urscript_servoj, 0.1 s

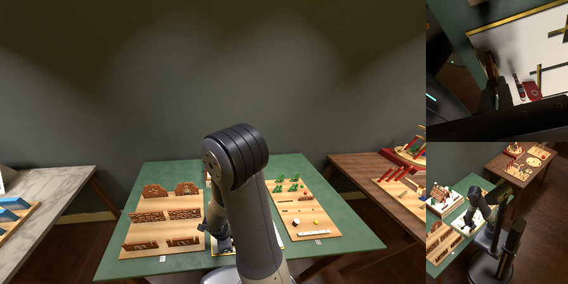R joints -29 34 132 -33 27 -28, 262 49 67, -1 -29 -96, 100 -2 0, 8. Torso joints 580. Base. Camera 28 145 782, 81 -9 -59, -11 -99 0
servoj([-0.5066, 0.5941, 2.2987, -0.5821, 0.4694, -0.4900])
rq_move(237)
set_torso([0.580])
set_base([0.000, 0.000, 0.0000])

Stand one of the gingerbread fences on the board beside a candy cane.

servoj([-0.5006, 0.5956, 2.2978, -0.5863, 0.4681, -0.4920])
rq_move(240)
set_base([0.000, 0.000, 0.0001])
